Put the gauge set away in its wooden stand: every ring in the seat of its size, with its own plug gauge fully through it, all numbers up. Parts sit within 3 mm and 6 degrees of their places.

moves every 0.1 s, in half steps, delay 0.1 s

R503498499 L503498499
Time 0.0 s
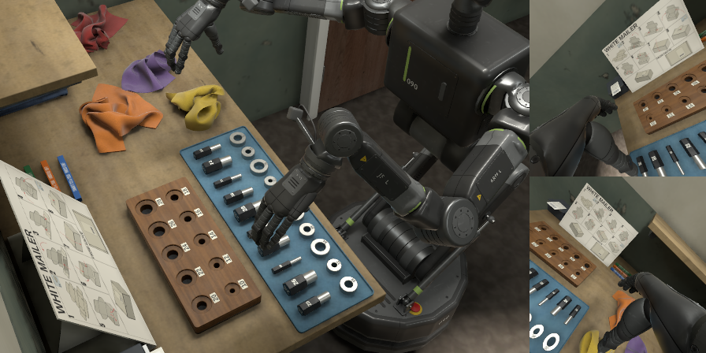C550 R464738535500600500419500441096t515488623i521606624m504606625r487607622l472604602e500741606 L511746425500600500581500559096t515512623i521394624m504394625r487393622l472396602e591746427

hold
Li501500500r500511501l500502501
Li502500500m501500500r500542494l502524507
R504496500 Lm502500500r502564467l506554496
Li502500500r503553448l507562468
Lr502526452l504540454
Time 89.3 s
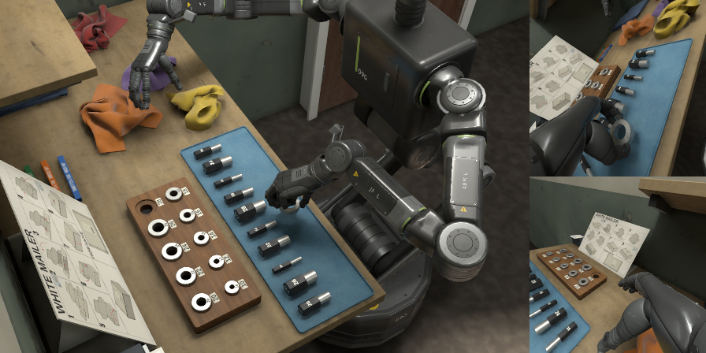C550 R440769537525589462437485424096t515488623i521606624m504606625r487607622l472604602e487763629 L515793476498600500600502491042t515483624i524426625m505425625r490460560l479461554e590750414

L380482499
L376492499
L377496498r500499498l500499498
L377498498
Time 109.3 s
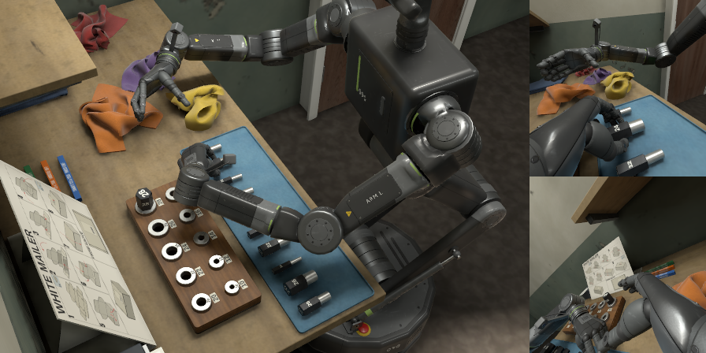C550 R441774532542523412412486455096t515488623i521606624m504606625r487607622l472604602e513788611 L472805512535583543545525414025t515474624i524435625m507433625r490460564l479461557e535775441

L498446477494498513500r500500497l501499497
L495432464489498519500t503473491
L487422445482496529500r500500497
L485426435475496537500r500500497l500500498
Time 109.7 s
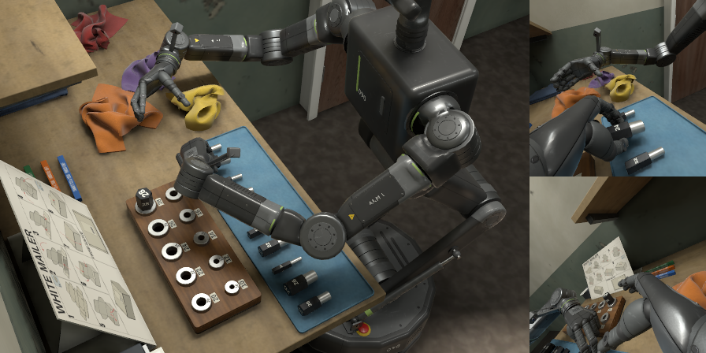C550 R441774532542523412412486455096t515488623i521606624m504606625r487607622l472604602e513788611 L470794505524590536543524413024t515474624i523435625m507433625r491460561l480460554e535770433

L485434426470494543500
L489446423469494545500
L492458420469496545500r499499498l500499499e529466436
L497466420470496543500e534472439
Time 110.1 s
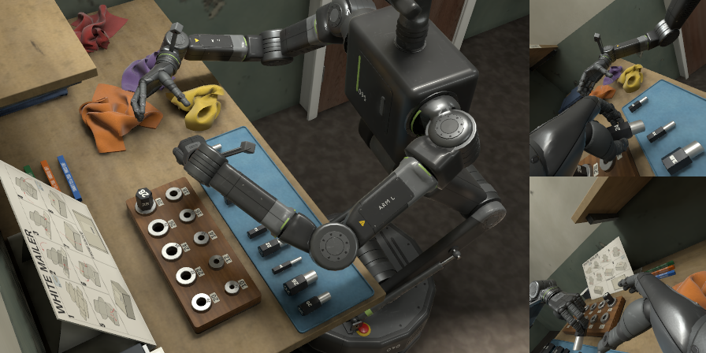C550 R441774532542523412412486455096t515488623i521606624m504606625r487607622l472604602e513788611 L466784489494598517540518410024t515474624i523435625m507433625r491460558l479460553e539762420

L498472421470494543500e541478442
L500476422470494543500t503473490r500499499l500499499
L502480423470496543500
L505484422469496545500
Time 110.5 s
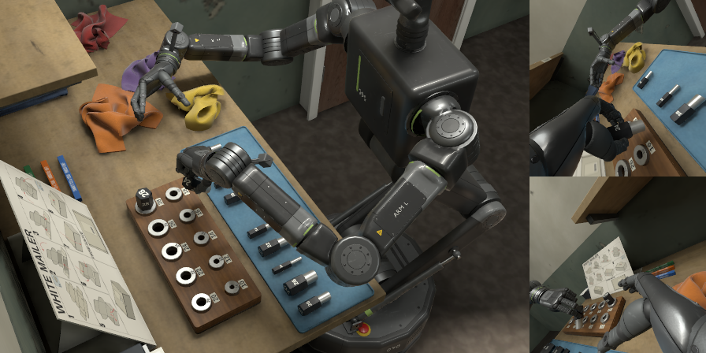C550 R441774532542523412412486455096t515488623i521606624m504606625r487607622l472604602e513788611 L464779473465593496539511408024t516473624i523435625m507433625r490459557l478459551e548759409

L505488422469494545500i498514495r500499499
L502492423472494544500
L497500428472494544500
L491508431470494543500
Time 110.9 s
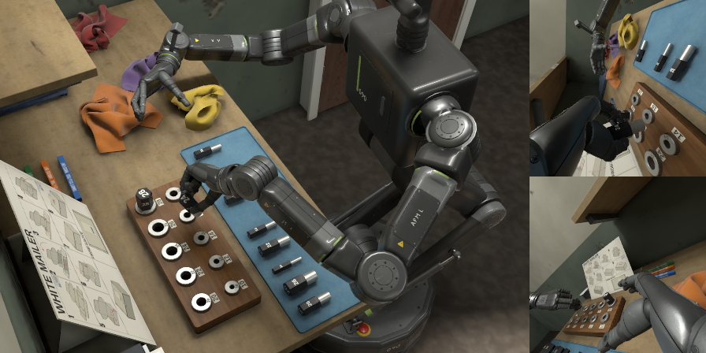C550 R441774532542523412412486455096t515488623i521606624m504606625r487607622l472604602e513788611 L463778457439576477540504408024t517473624i523435625m507433625r490458556l478459551e560760401

L479524438473496538500
L466536446478496532500
L466536461486498520500
L472528475493498510500
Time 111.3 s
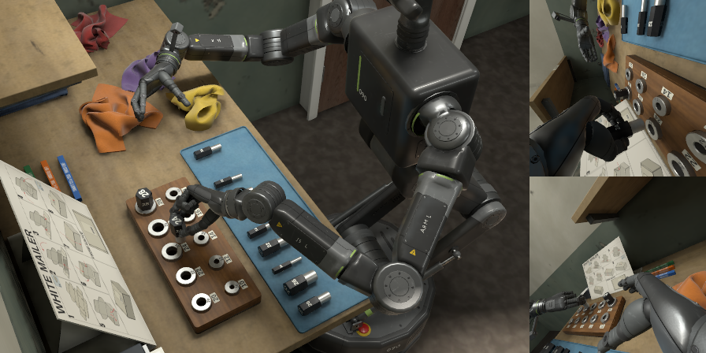C550 R441774532542523412412486455096t515488623i521606624m504606625r487607622l472604602e513788611 L456783446425556465542499409024t517473624i523434625m507433625r490458556l478459551e566766400

L486512489498500504500
hold
Lt500474491r499499499
hold
hold
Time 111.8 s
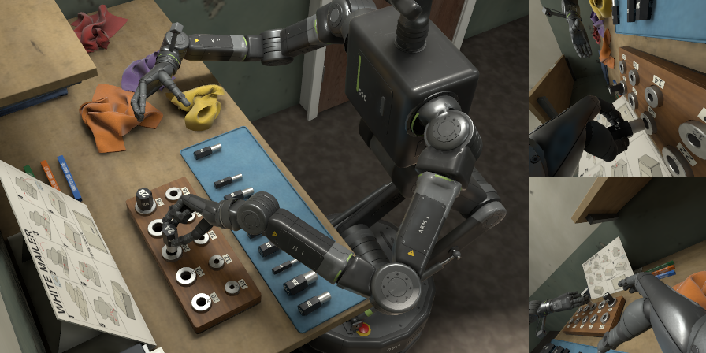C550 R441774532542523412412486455096t515488623i521606624m504606625r487607622l472604602e513788611 L454785444424555464542499409024t517473624i523434625m507433625r489457556l478459551e566766401

hold
hold
L502494501
L502494501499500502500
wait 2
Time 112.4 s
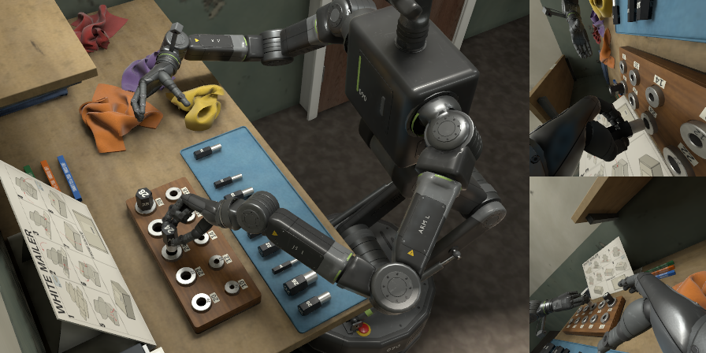C550 R441774532542523412412486455096t515488623i521606624m504606625r487607622l472604602e513788611 L454785444424554464542499409024t517473624i523434625m507433625r489457556l478459551e566766401

hold
L503500499497500501500
L503502499496500503500
L504506500496500503500t499474491
L504506500
L503510499
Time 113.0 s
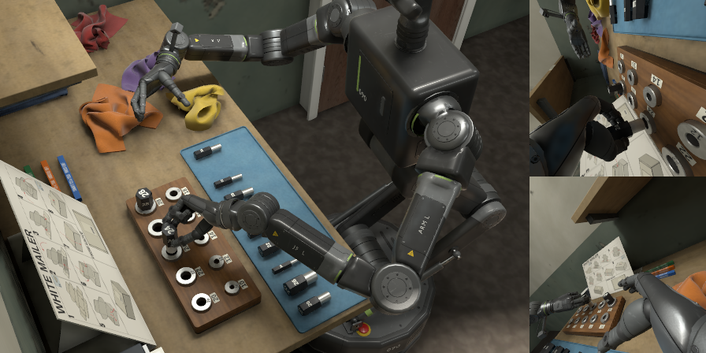C550 R441774532542523412412486455096t515488623i521606624m504606625r487607622l472604602e513788611 L454786444424553463542498409024t517473624i523434625m507433625r489457556l478459551e566767401

L503510499
L502510501
L503508499
L503508499
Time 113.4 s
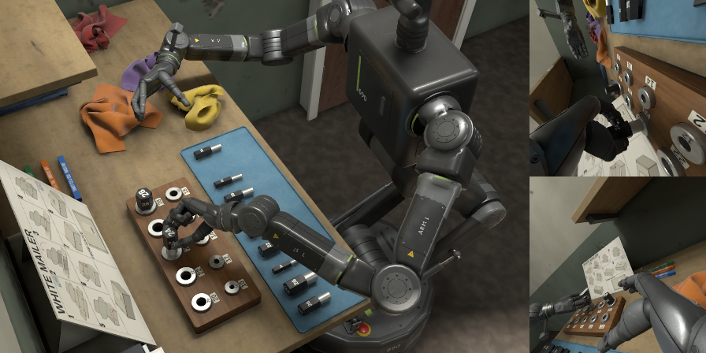C550 R441774532542523412412486455096t515488623i521606624m504606625r487607622l472604602e513788611 L454789444424553463542497409024t516473624i523435625m507433625r489457556l478459551e567769402

L504508500
L504510500
L503510499
L503508499
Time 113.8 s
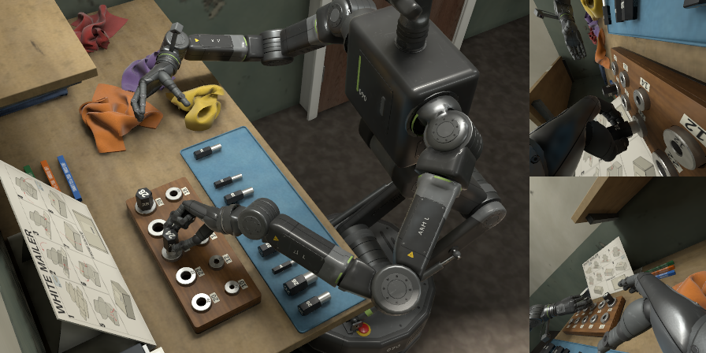C550 R441774532542523412412486455096t515488623i521606624m504606625r487607622l472604602e513788611 L454792444424553463542498409024t516473624i523435625m507433625r489457556l478459551e567770402

L502508501
L502508501
L503508499
L503504499
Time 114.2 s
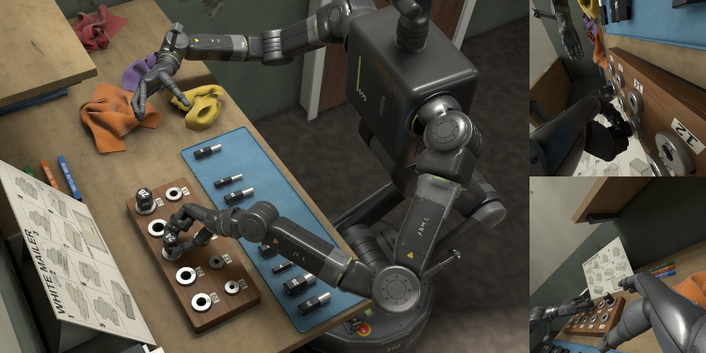C550 R441774532542523412412486455096t515488623i521606624m504606625r487607622l472604602e513788611 L454794444424553463542497409024t516473624i523435625m507433625r489457556l478459551e568771403

hold
hold
hold
L502498501500498500500t499482494i499510497m499511496
L502498501500496500500t500495499i500503499m500503499
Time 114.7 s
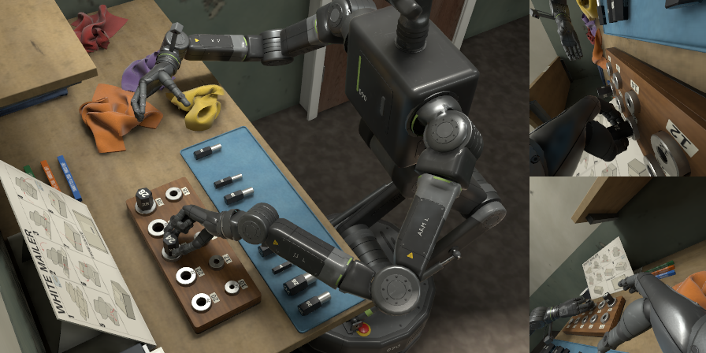C550 R441774532542523412412486455096t515488623i521606624m504606625r487607622l472604602e513788611 L454795444424553462543497410024t516473624i523435625m507433625r489457556l478459551e568771403

L502498501500494500500t500501500i500499500m500499500
L502498501500494500500t500501500i500498500m500498500
L502498501500494500500t500501500i500498500m500498500
L504496502t500501500i500498500m500498500
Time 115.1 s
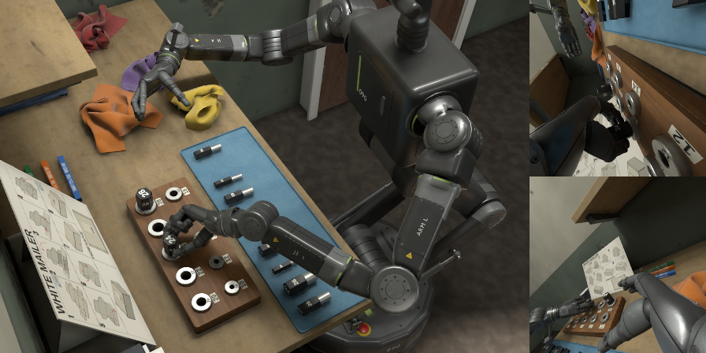C550 R441774532542523412412486455096t515488623i521606624m504606625r487607622l472604602e513788611 L454795444425553460546497411029t516476624i524432625m507431626r489457556l478459551e567773404

L512484503t500505500i500494500m500495500r500501502l500501502
L521472508504500497500t499512500i500489500m500490500r500501504
L531454510511500487500t499512500i500489500m500490500l501502505
L535442515518502477500t499507500i500493500m499494500r500501506l500501503
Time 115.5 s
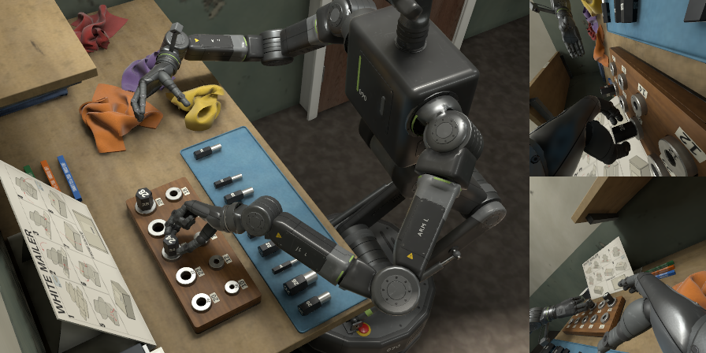C550 R441774532542523412412486455096t515488623i521606624m504606625r487607622l472604602e513788611 L457790446427556461547499412048t516485624i524423625m507422626r490459559l478460554e568771403

L541440511525504468500t499501500r500500504
L545452508528504460500r500500504l500500502
L550466502532506458500t500499500r500500502
L556478499532506458500r500500502
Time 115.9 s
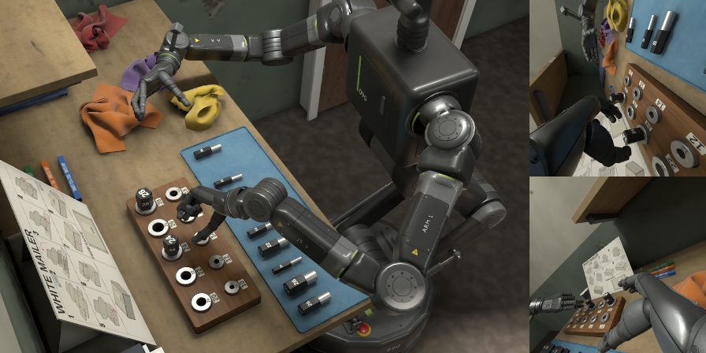C550 R441774532542523412412486455096t515488623i521606624m504606625r487607622l472604602e513788611 L466782448443578475544504410052t515487624i524420625m506420626r490459564l478460557e566761398

L561488494534506459500l501500502
L562498492532504458500r500500501
L558502490532504458500r500501501
L558506490533506456500l500500501
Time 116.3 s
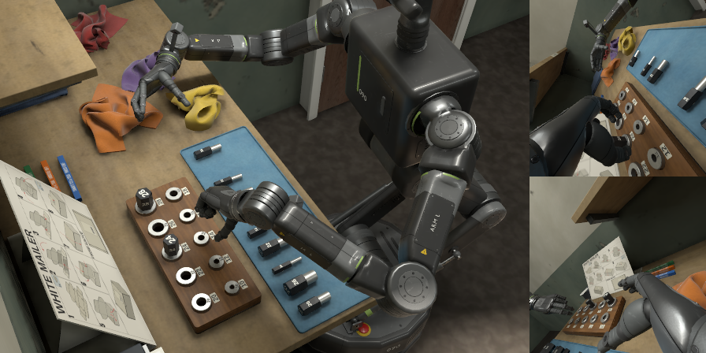C550 R441774532542523412412486455096t515488623i521606624m504606625r487607622l472604602e513788611 L479781448467594495543511411051t515487624i524420625m506420626r490459565l479461559e570758396

L557506492534506457500r500501501
L559508493534504459500
L559508493532504458500
L559512493532506458500
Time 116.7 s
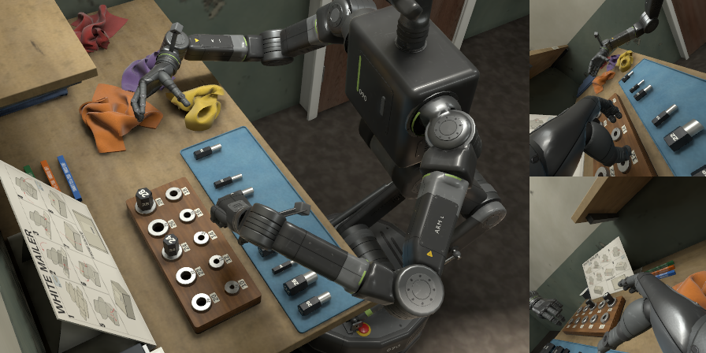C550 R441774532542523412412486455096t515488623i521606624m504606625r487607622l472604602e513788611 L491783447495598518544518412051t515487624i524420625m506420626r490460566l478461559e573759395

L554516493532506458500
L554524495531506459500e511512501
L552532499527504462500
L550540502525504468500
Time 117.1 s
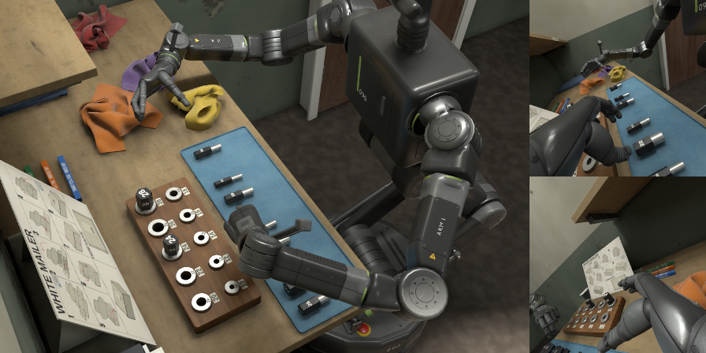C550 R441774532542523412412486455096t515488623i521606624m504606625r487607622l472604602e513788611 L503788447523590538547524415051t515487624i524420625m506420626r490460566l478461559e575762395

L541540502518504477500
L530536503509502486500
L517520502503500495500
L508508502501500498500
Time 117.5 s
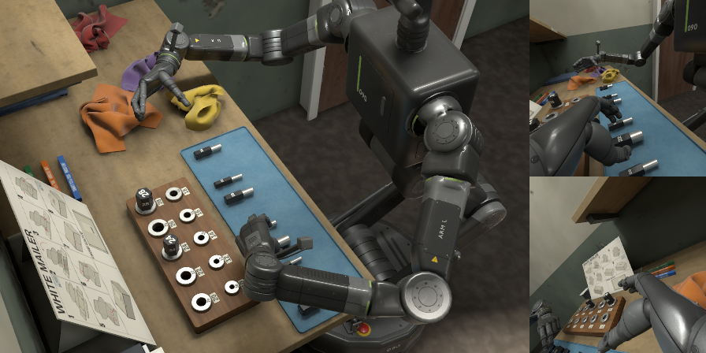C550 R441774532542523412412486455096t515488623i521606624m504606625r487607622l472604602e513788611 L509794448533583545549526417051t515487624i524420625m506420626r490460566l478461559e578766396

L502498501
hold
hold
L499510502t500495500i500505500m500506500
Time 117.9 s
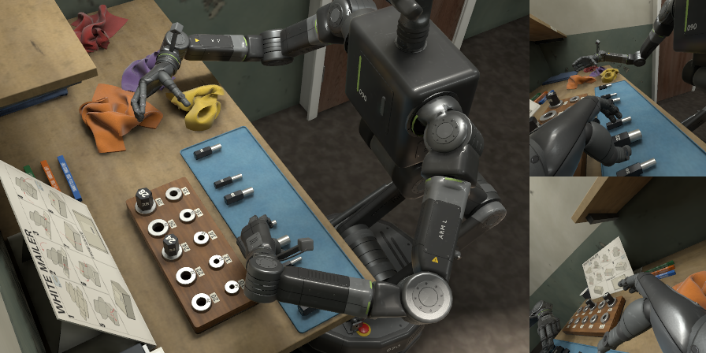C550 R441774532542523412412486455096t515488623i521606624m504606625r487607622l472604602e513788611 L509795448533583545549526417051t515487624i524420625m506420626r490460566l478461559e578766396

L497522505500502500500
L496536509t500495500i500505500m500506500
L495540511500502500500t500496500i500505500m500506500
L496536509t500496500i500505500m500506500
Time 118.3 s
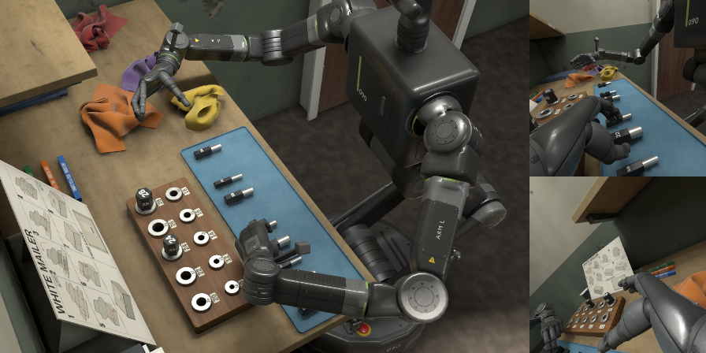C550 R441774532542523412412486455096t515488623i521606624m504606625r487607622l472604602e513788611 L508801450534583545548526416040t515481624i524426625m506427626r490460566l478461559e577769398

L497526505t500496500i500505500m500506500
L499512502t500496500i500505500m500506500
L501504503t500496500i500505500m500506500
L502500501t500496500i500505500m500501499
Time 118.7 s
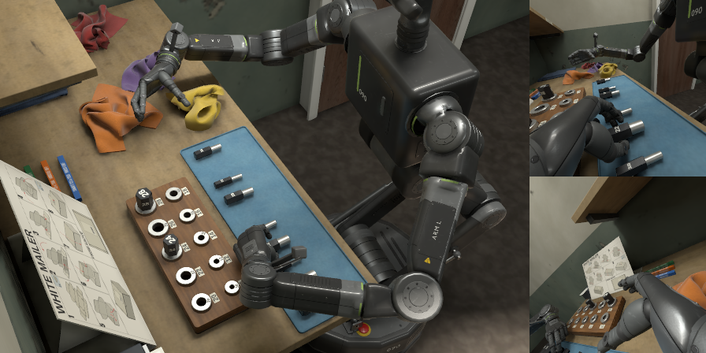C550 R441774532542523412412486455096t515488623i521606624m504606625r487607622l472604602e513788611 L507804450534583545548526416029t515477624i524432625m506434626r490460566l478461559e576770399

L503502499t500496500i500505500m500500499
Lt499500500i500505500
Lt500499500i500501500
Lt500489497i499505498m500506498r500500499l501500499
L503498499t501478494i498510496m500511496r500500497l501500497
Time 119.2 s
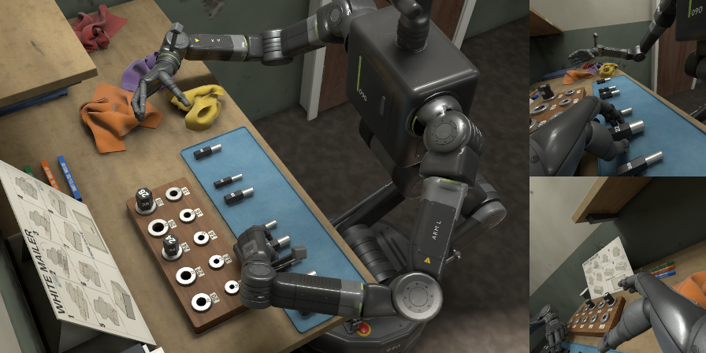C550 R441774532542523412412486455096t515488623i521606624m504606625r487607622l472604602e513788611 L507805450534583545548526416027t515476625i524435626m506433625r490460566l478461559e576770399

L503486499496500503500t502471490i498514495m499514494
L500470496495500506500r500500497
L493446492491498514500i498514495m499514494r500500497l501500498
L484432488485498522500l501499498e502464481
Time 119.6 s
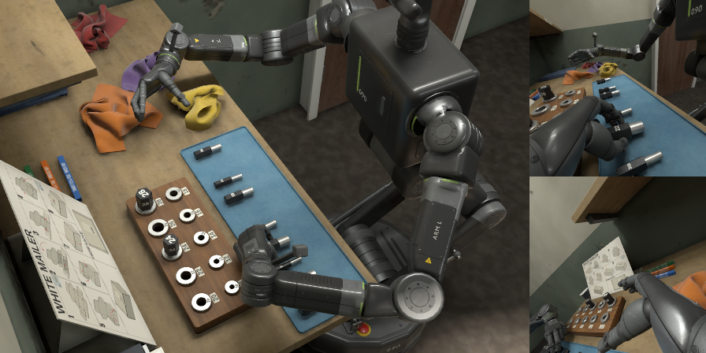C550 R441774532542523412412486455096t515488623i521606624m504606625r487607622l472604602e513788611 L507802450532585543547525415022t515473624i524436625m505434625r490460563l479461556e577768397

L472426484478496532500r500500497l500499498e501458480
L464428482474496539500t504474491r500500497l500500498e500460482
L457436479471496541500e498466486
L456448481470496543500r500499497l500499498e496472489
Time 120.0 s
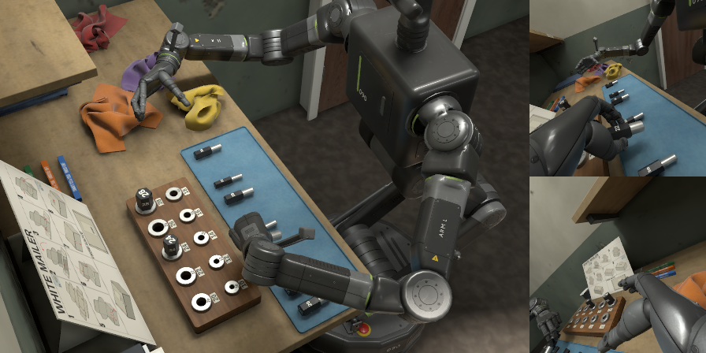C550 R441774532542523412412486455096t515488623i521606624m504606625r487607622l472604602e513788611 L500789446511595529544522413022t515473624i523436625m506434625r490460560l479460554e577761394

L456458481470496543500e500478491
L456464481470496543500e504482493
L457468479470496543500t502473490m500513495r500499499l500499499
L458474482471496541500
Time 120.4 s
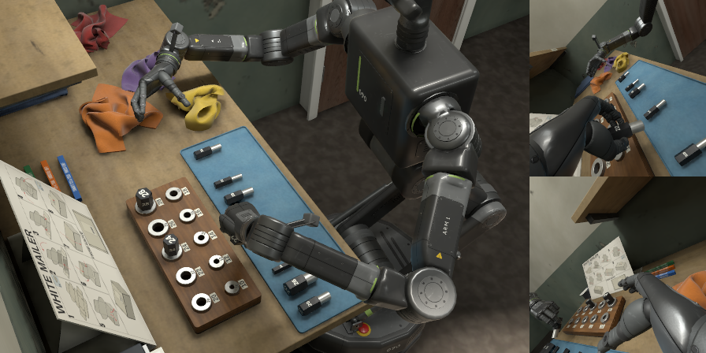C550 R441774532542523412412486455096t515488623i521606624m504606625r487607622l472604602e513788611 L490782441482598509541516410022t516473624i523436625m506435625r490459557l478459552e577757392

L460480483471496541500
L458484482470496543500t501474491r500499499
L460488483469496545500
L460494483472494544500
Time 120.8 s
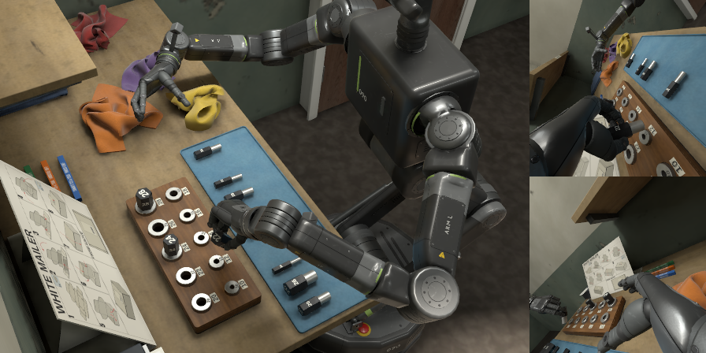C550 R441774532542523412412486455096t515488623i521606624m504606625r487607622l472604602e513788611 L480778436455588488540508409022t516472624i523436625m506435625r490458556l478458551e578757392

L461504483470494543500
L462514482471496541500
L461524483473498538500
L460532481477498533500
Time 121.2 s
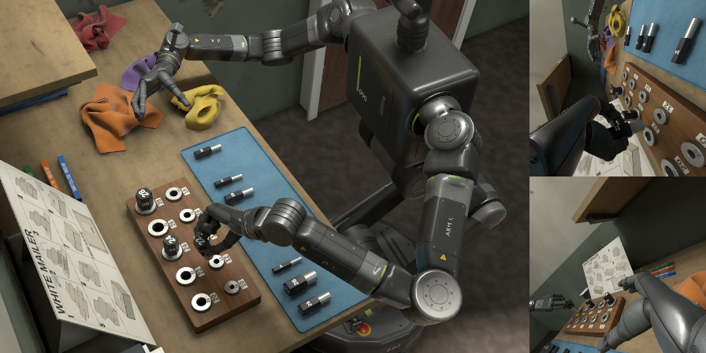C550 R441774532542523412412486455096t515488623i521606624m504606625r487607622l472604602e513788611 L471779432432568471541502409022t516472624i523436625m506435625r490458556l478458551e581761393

L466532483484498523500
L472526484492498512500
L485514490
L495504496499500502500
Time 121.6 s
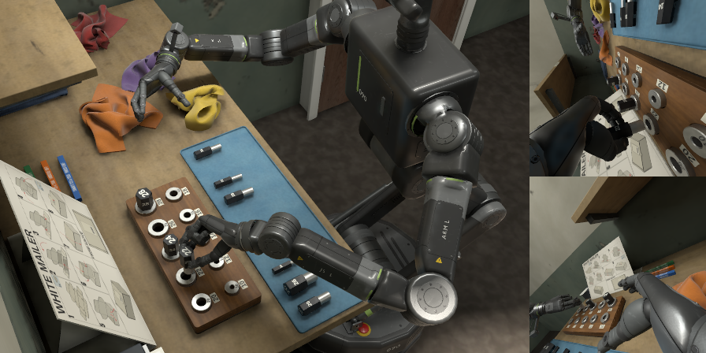C550 R441774532542523412412486455096t515488623i521606624m504606625r487607622l472604602e513788611 L463785428425555464542499409022t516472624i523436625m506435625r490458556l478458551e580766395

hold
hold
hold
L504498500
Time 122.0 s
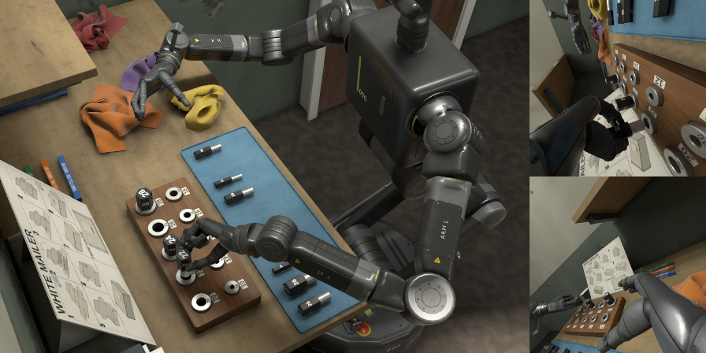C550 R441774532542523412412486455096t515488623i521606624m504606625r487607622l472604602e513788611 L463785428424554464542499409022t516472624i523436625m506435625r490458556l478458551e580766395

L506500501
L506504501
L504506500
L503508499
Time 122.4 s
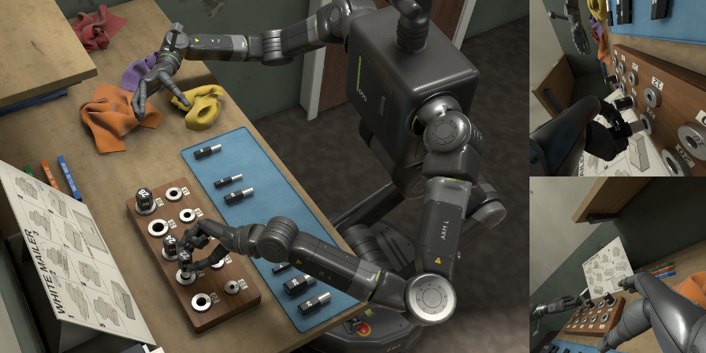C550 R441774532542523412412486455096t515488623i521606624m504606625r487607622l472604602e513788611 L464786428424555464542499409022t516472624i523436625m506435625r490458556l478458551e581766395

L502508501
L502508501
L502510501
L503510499
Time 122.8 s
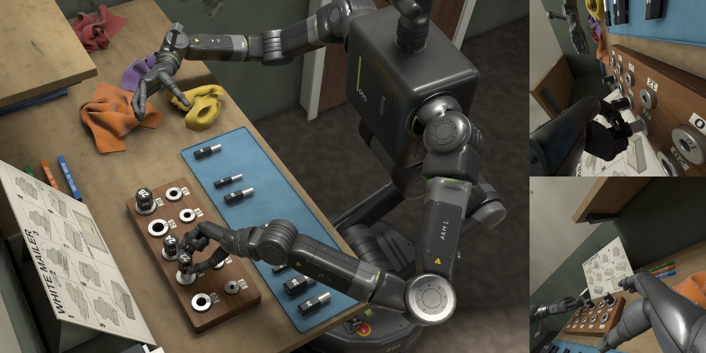C550 R441774532542523412412486455096t515488623i521606624m504606625r487607622l472604602e513788611 L463789428424554464542499409022t516472624i523436625m506435625r490458556l478458551e581767396

L504510502
L504508502
L504510502
L502508501t500474491m500514494r499499499
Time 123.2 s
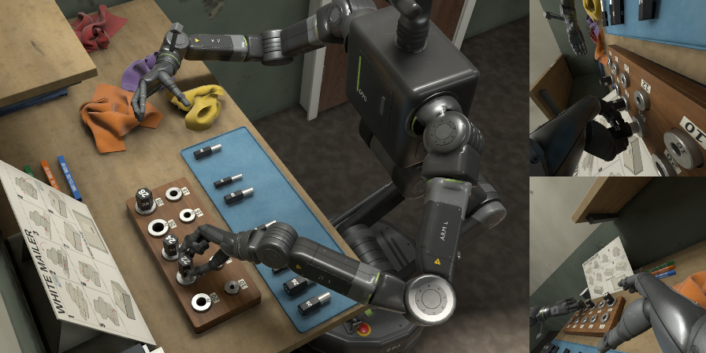C550 R441774532542523412412486455096t515488623i521606624m504606625r487607622l472604602e513788611 L464791428424554464542499409022t516472624i523436625m506435625r490458556l478458551e581768396

L502508501
L502508501
L503510499
L503508499
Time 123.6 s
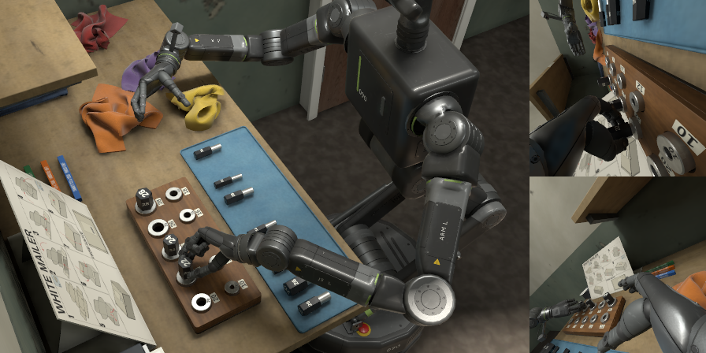C550 R441774532542523412412486455096t515488623i521606624m504606625r487607622l472604602e513788611 L464794428424555464542499409022t516472624i524436625m507434625r489457556l478458551e581769397

hold
hold
hold
L502498501500498500500t500481494i499510497m499510496
L502498501500496500500t500495499i500503499m500503499
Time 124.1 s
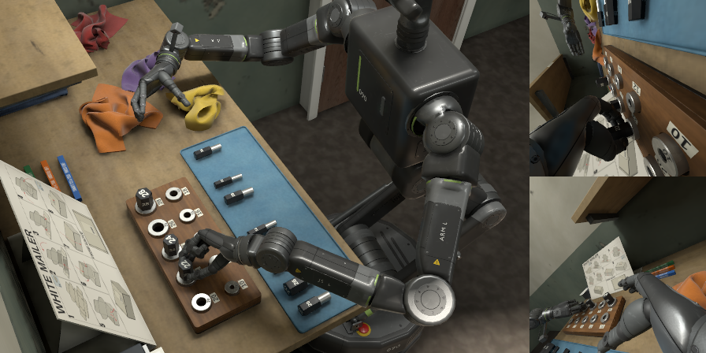C550 R441774532542523412412486455096t515488623i521606624m504606625r487607622l472604602e513788611 L464795428424554464542499409022t516472624i524436625m507434625r489457556l478458551e581769397

L502498501500494500500t500501500i500499500m500499500
L504498502500494500500t500501500i500498500m500499500
L502498501500494500500t500501500i499498500m500498500
L504496502t500502500i500498500m500498500
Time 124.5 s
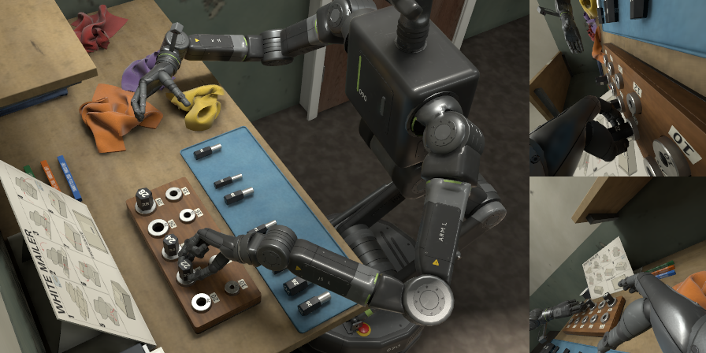C550 R441774532542523412412486455096t515488623i521606624m504606625r487607622l472604602e513788611 L464795428426554461546499411027t516475624i524434625m507433625r489457556l478458551e581771398

L511484505500496500500t500505500i500494500m500494500r500501502l500501501
L521470508501498498500t500511500i500489500m500489500r500501504l501502503
L533448514507500490500i500489500r501503504l501502506
L542434514514502480500t500506500m499494500r500501506l500501504
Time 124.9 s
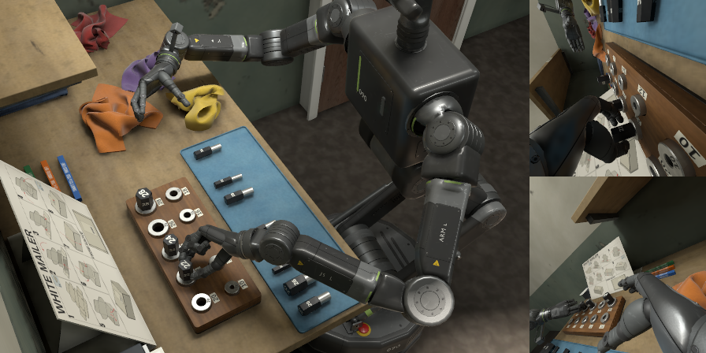C550 R441774532542523412412486455096t515488623i521606624m504606625r487607622l472604602e513788611 L466791429427555460547499412042t516482624i524426625m507425626r490459558l478460553e582770397

L556438505524504469500r500501503l500500502
L564454491530504461500r500500502l500500502
L570472479534506459500r500500502
L572486471534506457500
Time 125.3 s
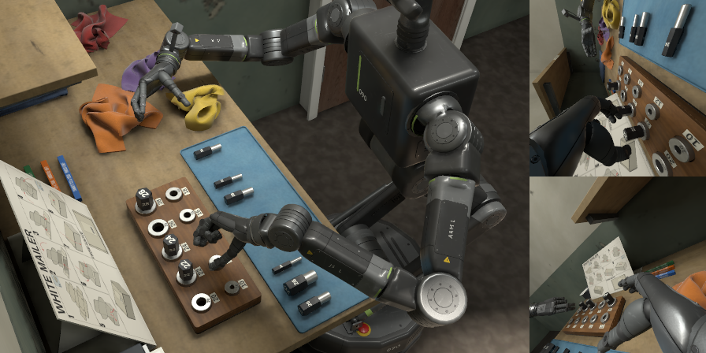C550 R441774532542523412412486455096t515488623i521606624m504606625r487607622l472604602e513788611 L477781430440575472546504411050t515486624i524421625m506421626r490460562l478460557e586759391

L572496466534506457500r500500502l501500502
L570500465533506456500r500500502
L569504467532504458500r500500502
L569506467534504459500l500501501
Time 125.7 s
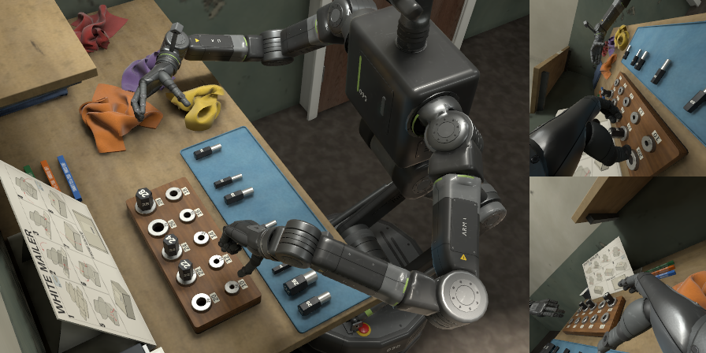C550 R441774532542523412412486455096t515488623i521606624m504606625r487607622l472604602e513788611 L492781425464593493544511411050t515486624i524421625m506421626r490460565l479460559e591755389

L569506467534504457500
L569506467534506457500
L569508467533506456500
L570510465533506456500
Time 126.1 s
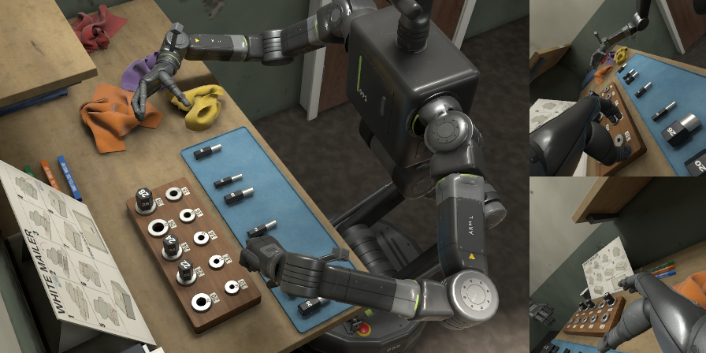C550 R441774532542523412412486455096t515488623i521606624m504606625r487607622l472604602e513788611 L507783419492598517545518413050t515486624i524421625m506421626r490460566l478461560e594754389

L568512466532504458500e503496499
L569518469532504458500
L567532473530504461500
L562546477525504468500
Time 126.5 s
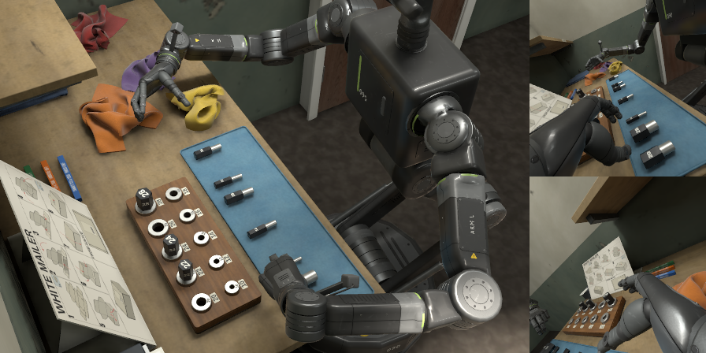C550 R441774532542523412412486455096t515488623i521606624m504606625r487607622l472604602e513788611 L521786413520591537549524416050t515486624i524421625m506421626r490460566l478461560e595754389

L547546485515504478500
L533536492508502488500
L517520497
hold
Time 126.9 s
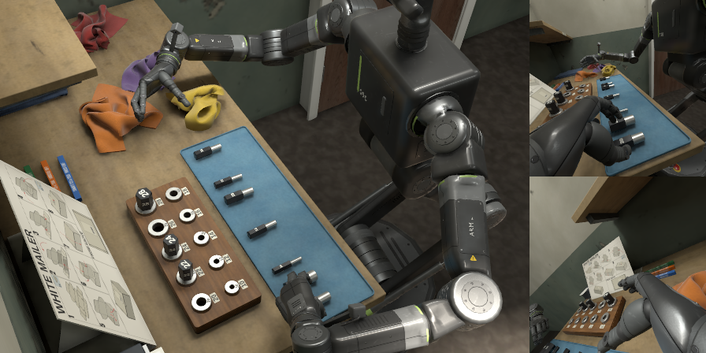C550 R441774532542523412412486455096t515488623i521606624m504606625r487607622l472604602e513788611 L530794411532583546551526418050t515486624i524421625m506421626r490460566l478461560e597757389

L502500501
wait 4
L501498503
hold
hold
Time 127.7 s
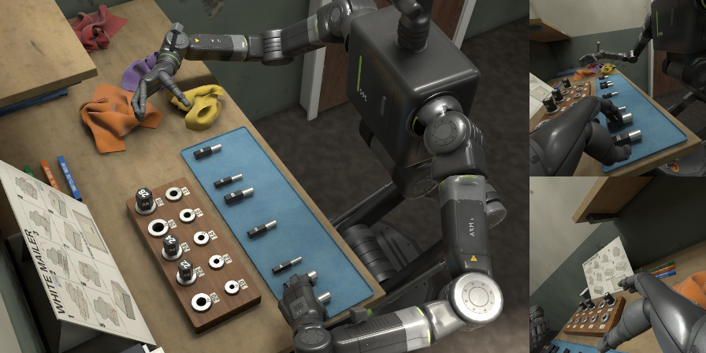C550 R441774532542523412412486455096t515488623i521606624m504606625r487607622l472604602e513788611 L531795411532583546550526418050t515486624i524421625m506421626r490460566l478461560e597757389

hold
L498510504t500495500i500505500m500505500
L496522507
L495536511m500505500
L495540511t499496500i500505500m500505500
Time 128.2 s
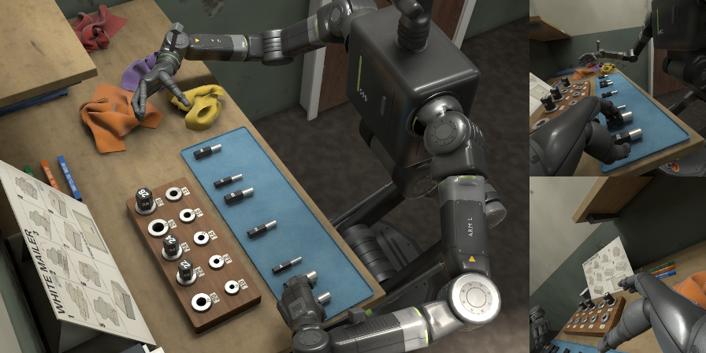C550 R441774532542523412412486455096t515488623i521606624m504606625r487607622l472604602e513788611 L530799412532583546550526418041t516481624i524426625m506426625r490460566l478461560e596758390

L496536509t499496500i500505500m500505500
L497526505t500496500m500505500
L499514502t500496500i500505500m500505500
Lt500496500i500505500m500505500
